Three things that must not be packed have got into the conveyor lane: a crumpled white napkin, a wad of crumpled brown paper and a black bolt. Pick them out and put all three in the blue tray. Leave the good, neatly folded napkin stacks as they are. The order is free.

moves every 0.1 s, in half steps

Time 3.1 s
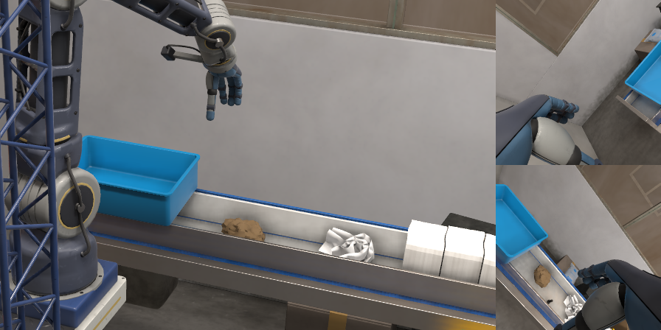C523 R490634627500600500529500596080t513490603i518589604m503590605r489590602e428558551 L346600674500600500471500404081t513510603i518411604m503411605r489410602e359558572

R500498497 L500498497
Rt500499500i500502500
Rt500493497i500508496m500505498r500502499
Rt499486493i500514492m500512493r500508496
Rt500482488i500521486m500517488r500515490
Rt500485489i500516489r500516489
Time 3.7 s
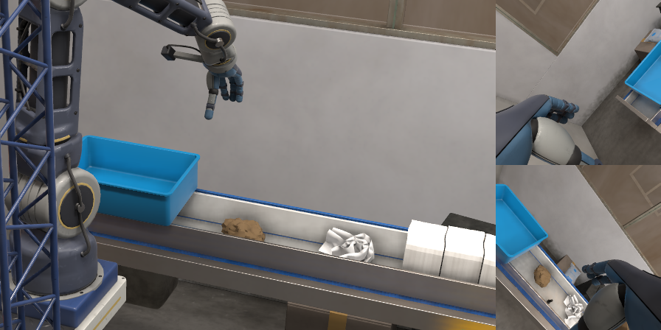C523 R490634627500600500529500596080t512474595i518603597m503603597r489600596e428558551 L346599674500600500471500404081t513510603i518411604m503411605r489410602e359558572

Rt500492492i500511491m500511492
Rt500497496i500507493r500508494
Ri500506494
Ri500505495m500501499
R498500499t500499499i500503496r500501499 L500500497
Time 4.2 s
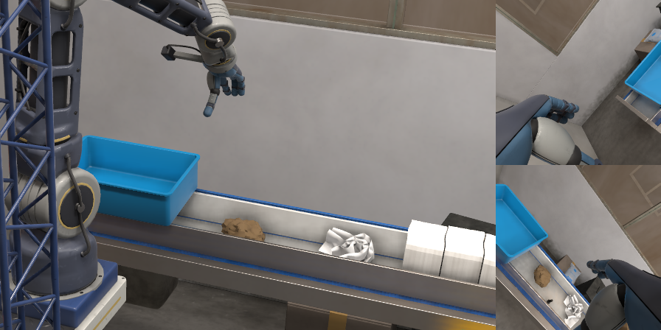C523 R490634627500600500529500596080t513469590i517610592m503611591r489611588e428558551 L346600674500600500471500404081t513510603i518411604m503411605r489410602e359558572

R498506499i501502496e500508500 L500506497e500508500
R500518497e500520500 L500516497e500520500
R500528497e500532500 L498528499e500532500
R500538497i500499500e500538500 L498540499e500538500
R500548497e502540501 L500548497e500540500
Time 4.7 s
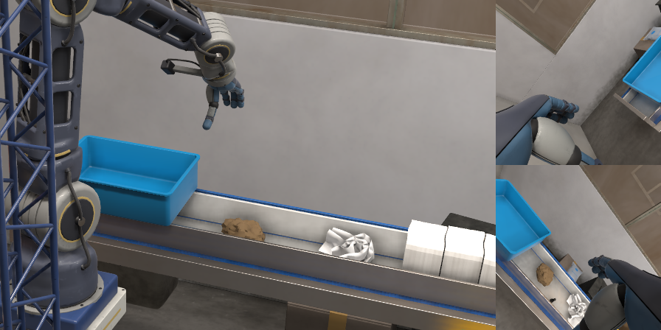C523 R490642627500600500529500596080t512469589i518611589m503611591r489611588e428564551 L346608674500600500471500404081t513510603i518411604m503411605r489410602e359564572

R500548497e503540503 L500546497e501540498
R498540499e500540500 L498540496e500540500
R498538499e498540499 L497538497e500540500
R500538497e500540500 L500538497e500540500
R500536497e498540499 L500536497e500540500
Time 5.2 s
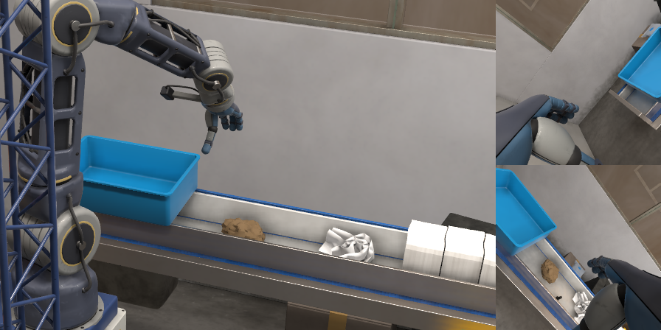C523 R490654627500600500529500596080t512469589i518610590m503611591r489611588e428575552 L346620674500600500471500404081t513510603i518411604m503411605r489410602e359575572

R500538497e498540499 L500538497e500540500
R498540499e500540500 L498540499e500540500
R498540499e500540500 L498540499e500540500
R500538497e500540500 L500538497e500540500
R500538497e498540499 L500538497e500540500
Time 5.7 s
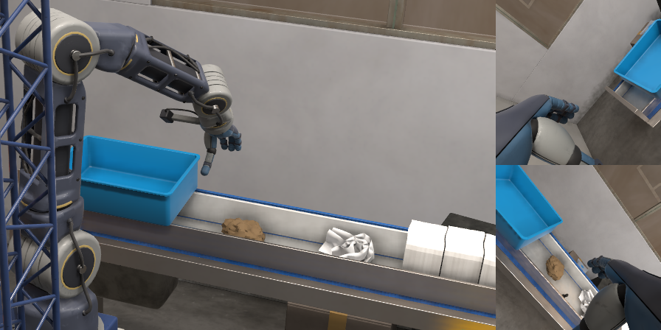C523 R490665627500600500529500596080t512469589i518610590m503611591r489611588e428586552 L346631674500600500471500404081t513510603i518411604m503411605r489410602e359586572

R500536497e498540499 L500536497e500540500
R500536497e498540499 L500536497e500540500
R498538499e500540500 L500538497e500540500
R498538499e500540500 L498538499e500540500
R500534497e498540499 L498532499e500540500
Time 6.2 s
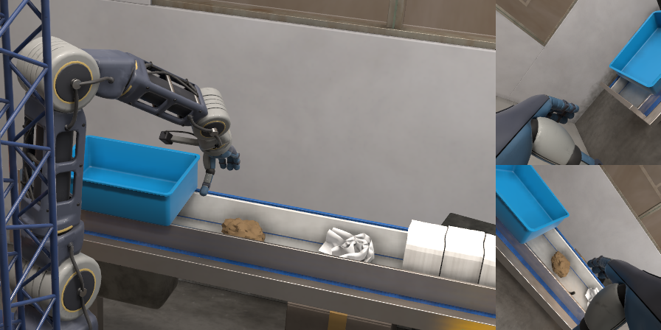C523 R490676627500600500529500596080t512469589i518610590m503611591r489611588e428597552 L346641674500600500471500404081t513510603i518411604m503411605r489410602e359597572

R500524497e497540495 L500524497e500540500
R498512499e498524496 L500512497e500524500
hold
hold
R500500497
hold
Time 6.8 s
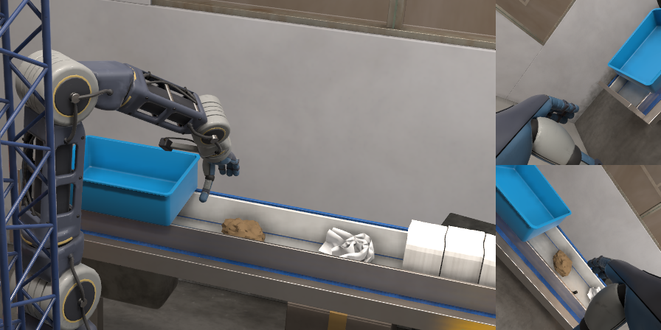C523 R490678627500600500529500596080t512469589i518610590m503611591r489611588e428602551 L346644674500600500471500404081t513510603i518411604m503411605r489410602e359602572

hold
R506512521502510501500t500502502i500497502m500499501r500498501
R514528543505520504500t500507505i500494504m500497502
R517540558506528505500t500503502i500497502m500498501
R519544565506532505500t500507505i500495503m500497501
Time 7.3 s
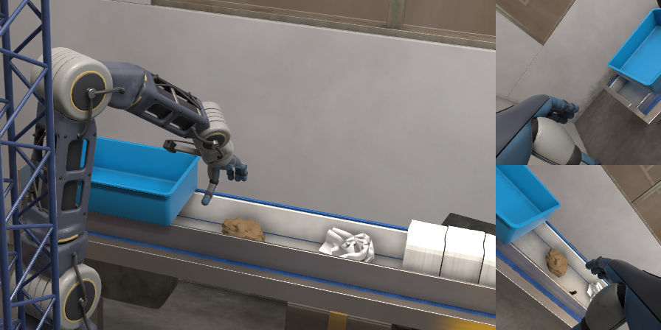C523 R493685637497600503544499590080t512473592i518606593m503608592r489609589e432603558 L346644674500600500471500404081t513510603i518411604m503411605r489410602e359602572

R519546568506532505500t500498499i500502499m501500500
R518546569508532506500m500501500
R518546569509534505500i500503498m500501500
R519546568507534504500
R519544568506534505500t500499499
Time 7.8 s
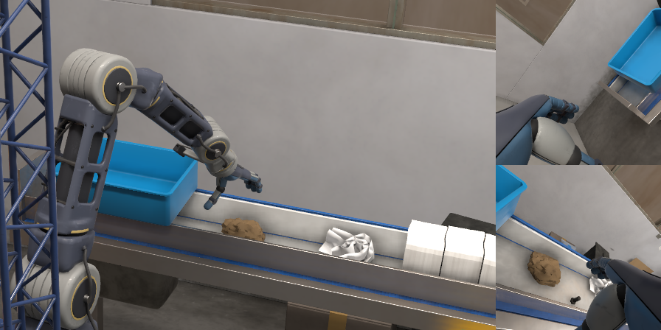C523 R498698656494599510570497571080t512471591i518608592m503609593r489609589e440608578 L346644674500600500471500404081t513510603i518411604m503411605r489410602e359602572

R521544569508534506500
R519546571509532505500
R519546568506532505500
R519546568506534505500
R518544569506534505500
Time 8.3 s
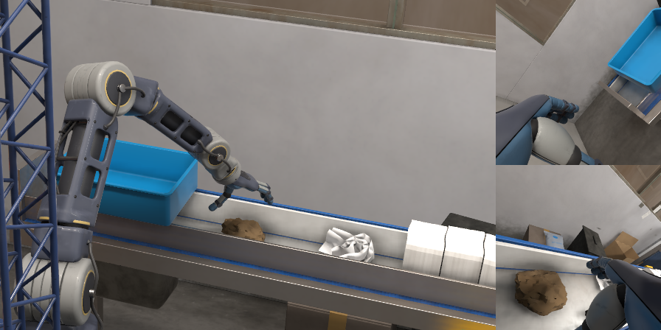C523 R504711676493598519589498545080t513471591i518608592m503609593r489609589e436620604 L346644674500600500471500404081t513510603i518411604m503411605r489410602e359602572

R518542567507532504500
R517540561507530504500
R515536551506526505500
R511528543505520504500
R506514524
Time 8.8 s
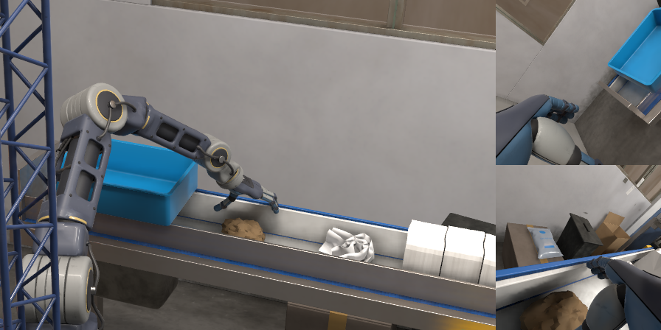C523 R508721691494597525597500523080t513471591i518608592m503609593r489609589e430639624 L346644674500600500471500404081t513510603i518411604m503411605r489410602e359602572

R502504507503504500500
hold
R500500497500500500500
R500502497t500503503i500495504m500495504r500496504
R497524495t500505504
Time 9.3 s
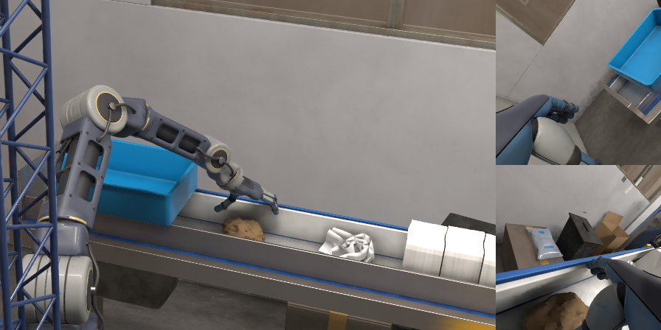C523 R508722691494596526597500523080t512472592i518607593m503607594r489607591e430641625 L346644674500600500471500404081t513510603i518411604m503411605r489410602e359602572

R494548492i500495504m500495504r500496504
R489564491i499493505m500496503r500495503
R494574492t500501501i497490507
R495576493t500501501i496489508
R498572496t500502501
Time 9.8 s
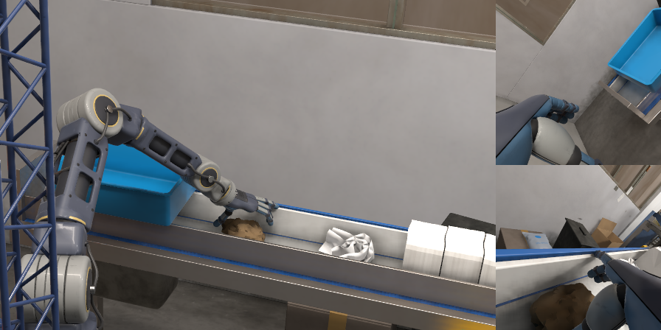C523 R507730691503595530597490522080t513476595i524626573m503602598r489602594e428643627 L346644673500600500471500404081t513510603i518411604m503411605r489410602e359602572

R501558496t500502501
Ri494480522 L501498498
Rt500503502i493479524m500497501
Rt501515507i493475526m500493502
Rt502529510i493471529m500489503
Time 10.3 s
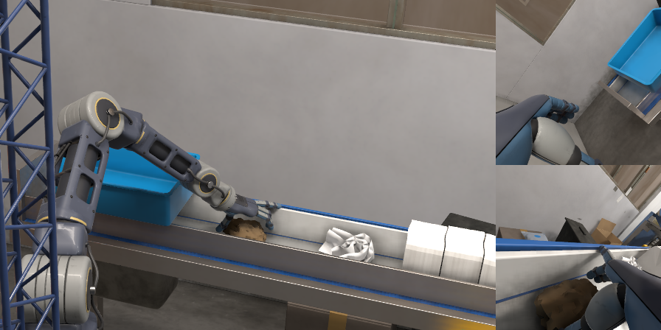C523 R508732691504595530597489522080t513484600i526631564m503597600r489602595e428645628 L346644674500600500471500404081t513510603i518411604m503411605r489410602e359602572

Rt502532508i493470531m500490502
Rt501526505m500493501r500499502
R497520495t500514503i493471530m500494501
R497496495t499505502i492472529m500493502r500499501
R495480493t499504501
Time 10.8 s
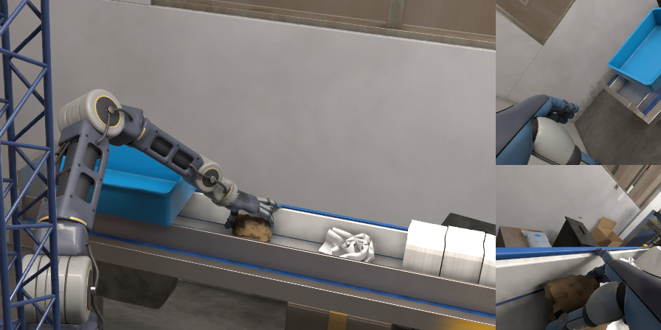C523 R508728690502596529597492522080t515500605i524625574m503598599r489601596e428644627 L346644674500600500471500404081t513510603i518411604m503411605r489410602e359602572

R492472494t499506501i493475523r500499500
R494474492t500510501i495481517m501492502r500499501
R492478491t500513501i498488510m500490502r500498501
R495484493t499513501i498481511m500490503
Rt499514501i498483508m500488504r500497502
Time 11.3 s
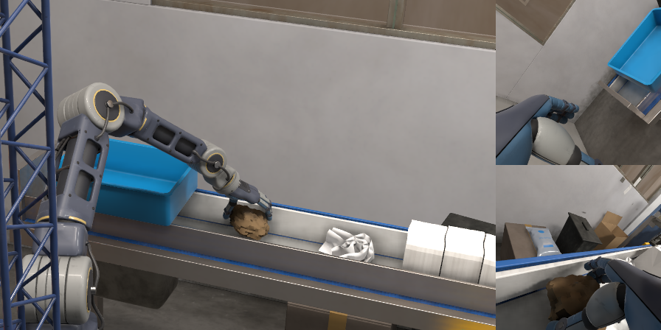C523 R507722689495596526597499523080t515503605i518599596m502598600r489599597e428639624 L346644674500600500471500404081t513510603i518411604m503411605r489410602e359602572

Rt498510501i498487506r500497502
Rt498502500i499496502m501490504r500495503
R500498497t498497499i500502500r500497501
Rt499487497m501506497r500503497
Rt500472491i501509497m500513494r500507496
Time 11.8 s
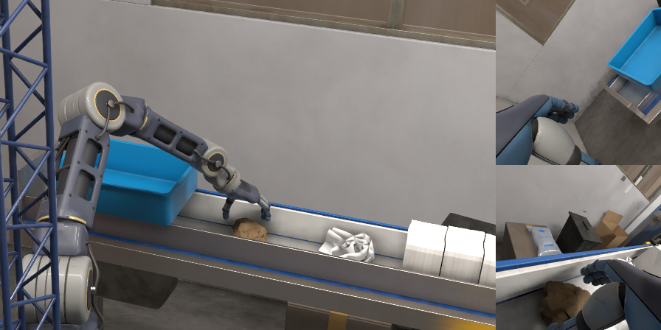C523 R507722689494597525597500523080t513499604i517593600m503592602r489597597e429639623 L346644674500600500471500404081t513510603i518411604m503411605r489410602e359602572

R500498497
Rm500507497
R500498497
R501500498
R508518496
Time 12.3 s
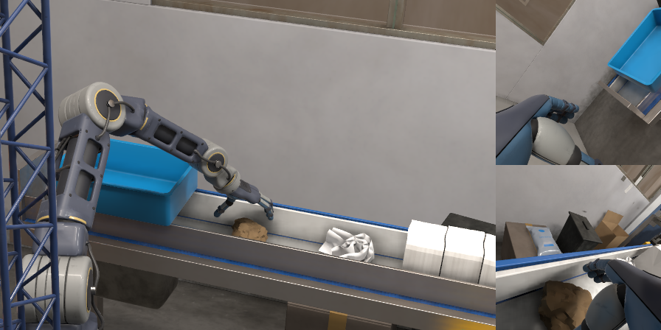C523 R507723688494596526597500523080t513478597i518600597m503601598r489602595e429639623 L346644674500600500471500404081t513510603i518411604m503411605r489410602e359602572

R519540492
R519550492
R512546495
R505536497
R501526498
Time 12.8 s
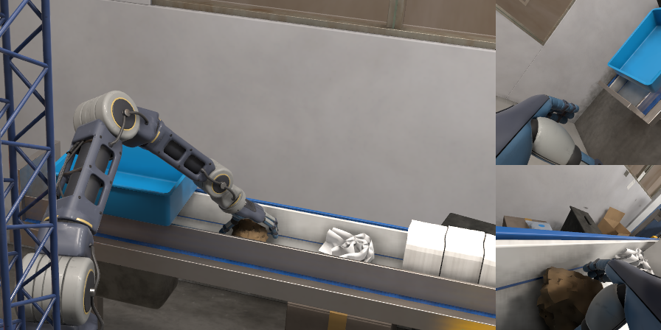C523 R510735687494597525597500523080t513478597i518600597m503601598r489602595e436643626 L346644674500600500471500404081t513510603i518411604m503411605r489410602e359602572

R500512500
hold
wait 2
R500500497
Rt500505503i500491506m500491506r500489506
Rt500512507i500489507m500488507r500487507
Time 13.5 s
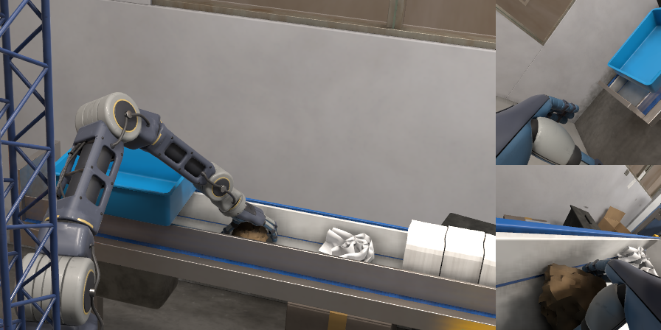C523 R511736687494597525597500523080t513480598i518597600m503598601r490597598e436644626 L346644674500600500471500404081t513510603i518411604m503411605r489410602e359602572

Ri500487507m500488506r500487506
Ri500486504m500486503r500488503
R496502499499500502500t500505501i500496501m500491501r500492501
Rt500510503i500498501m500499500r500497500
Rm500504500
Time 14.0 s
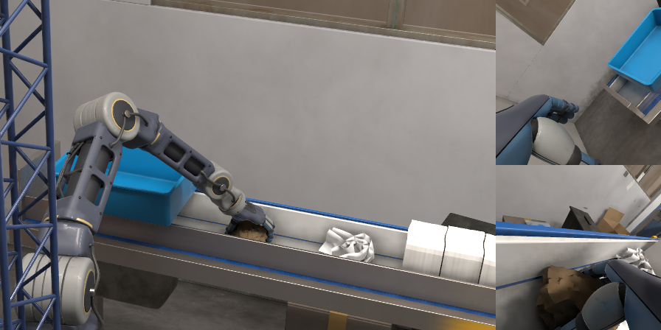C523 R511735687495597525597499523080t513491603i518589604m503588604r490587601e436644626 L346644674500600500471500404081t513510603i518411604m503411605r489410602e359602572

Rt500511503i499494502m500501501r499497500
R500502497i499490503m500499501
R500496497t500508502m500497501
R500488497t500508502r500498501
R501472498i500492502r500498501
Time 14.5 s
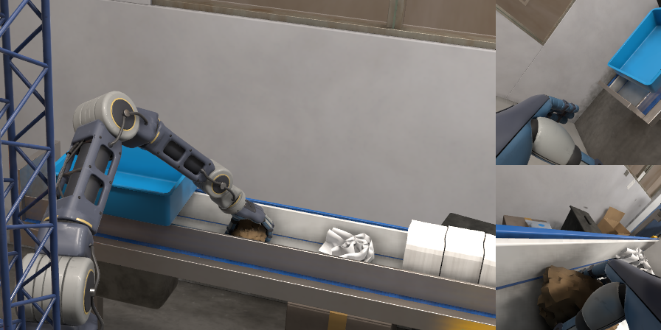C523 R510734687494597525597500522080t513492604i518588605m504587605r489584602e435644626 L346644674500600500471500404081t513510603i518411604m503411605r489410602e359602572

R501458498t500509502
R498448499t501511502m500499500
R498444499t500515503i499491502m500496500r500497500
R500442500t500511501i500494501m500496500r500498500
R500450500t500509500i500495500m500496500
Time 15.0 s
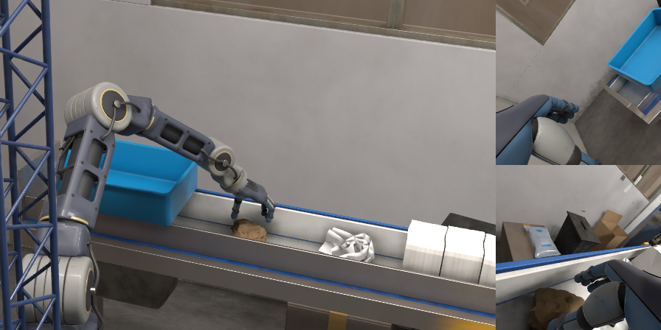C523 R511720687494597525597500522060t513507607i517577607m504583605r489581602e432638623 L346644674500600500471500404081t513510603i518411604m503411605r489410602e359602572

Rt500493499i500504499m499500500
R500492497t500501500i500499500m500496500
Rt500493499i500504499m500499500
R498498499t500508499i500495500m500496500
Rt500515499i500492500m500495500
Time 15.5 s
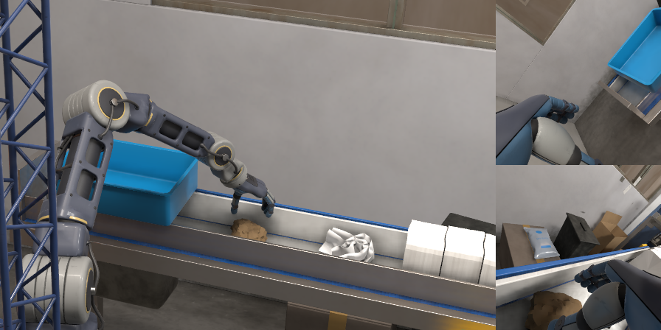C523 R510718687494597525597500523058t513508606i517576606m503580605r489581602e431637622 L346644674500600500471500404081t513510603i518411604m503411605r489410602e359602572

R501500498494502498500t500508500i500497500m500499499r500503499
R500502497487504497500t497485498i500514496m500513496r500513496
R497506497480506496500t499465492i500526491m500521494r500519493
R500508497477508497500t500464489i500526490m500522492
R500512497478508495500t501476490i500517492m500515494r500512494
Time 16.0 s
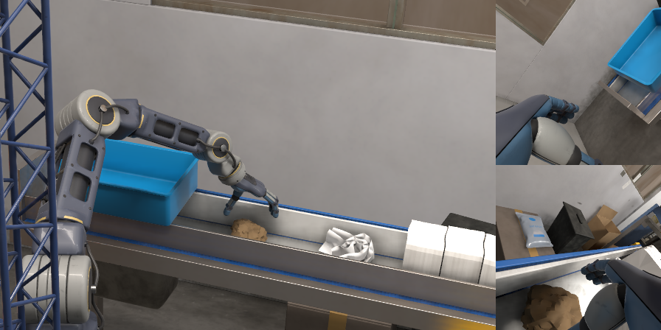C523 R511720687498599510598501517080t512482599i518598598m503599599r489599596e426645628 L346644674500600500471500404081t513510603i518411604m503411605r489410602e359602572

R500518497481506495500
R498524499487504497500
R498528499491504498500
R500532497
R500536497497500500500
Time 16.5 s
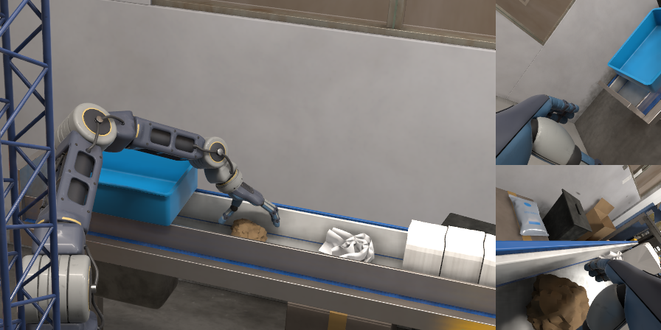C523 R510728686500600500599500514080t512476595i518603595m503604597r489604593e424654633 L346644674500600500471500404081t513510603i518411604m503411605r489410602e359602572

R501536498
R500538500
R498532499
R500524497
R501514498
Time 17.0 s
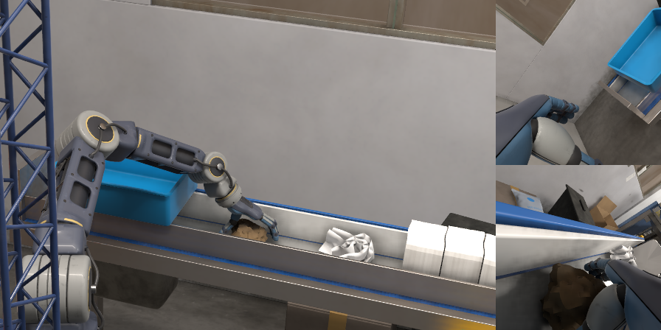C523 R510737686500600499599500514080t512476595i518603595m503604597r489604593e425659635 L346644674500600500471500404081t513510603i518411604m503411605r489410602e359602572

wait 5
R498496499
hold
hold
Rt500501501i500499501m500497502r500498502
Rt500509506i500489507m500488508r500489508
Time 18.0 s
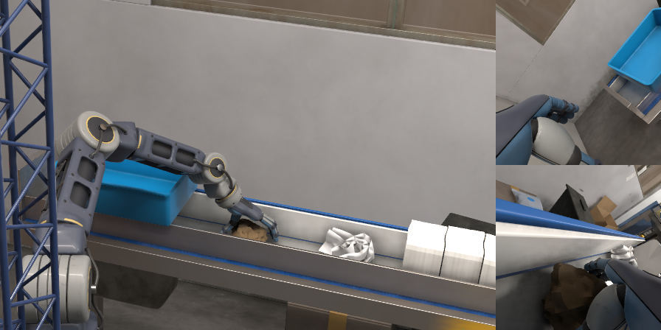C523 R510737686500600500599500514080t512476595i518603596m503603597r489604593e425659635 L346644674500600500471500404081t513510603i518411604m503411605r489410602e359602572

R500498500t500512507r500488508
Ri500488507m500487506r500487507
Ri500489505m500485503r500486503
Rt500504502i500489503m500485502r500488501
Rt500507502i500499500r500495500
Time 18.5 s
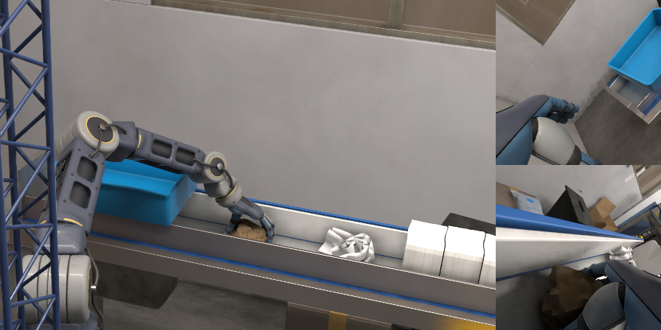C523 R511736686501600500599499514080t513487602i518587605m503589604r489584602e425659635 L346644674500600500471500404081t513510603i518411604m503411605r489410602e359602572

Rt500501500i500504498r500503500
Rt500507502i500495501m500497501r501498500
Rt500516503i500486503m500493501r501497501
Rt500526504i500481504m500490502
Rt500527503m500489501r500496501
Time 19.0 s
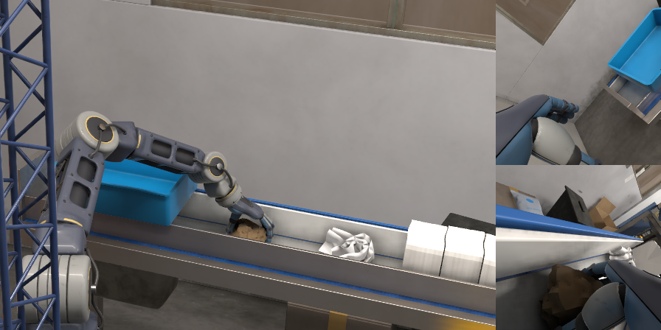C523 R511736686501600500599499514080t513492604i518584605m503586604r490585602e424659635 L346644674500600500471500404081t513510603i518411604m503411605r489410602e359602572

Rt501530503i499481501m500486501
Rt501528503i499480501
Ri499481500m501492500r500495501
Rt501525502i500485500r500495500
Rt502522502i500487501m501496501r500496500
